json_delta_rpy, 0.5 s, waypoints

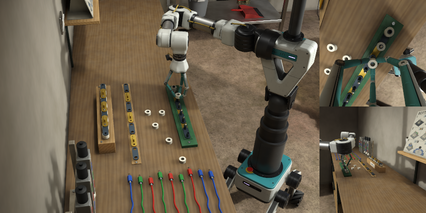R 347 -381 66, 0 0 -100, -71 70 0, 22, tips 0 -17 199, 15 9 199, -16 9 199. Base. Camera 1627 476 1185, -63 -48 -61, -60 80 0

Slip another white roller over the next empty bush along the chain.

{"arm": {"position": {"x": -1.2, "y": -4.8, "z": -10.6}, "grip": 0.04, "thumb": {"thumb_x": 0.0, "thumb_y": 9.8, "thumb_z": -2.8}, "index": {"index_x": -11.8, "index_y": -6.3, "index_z": -4.0}, "middle": {"middle_x": 13.2, "middle_y": -8.8, "middle_z": -5.0}}, "base": {"forward": 0.1, "left": 0.1, "turn_left": 0.0}}
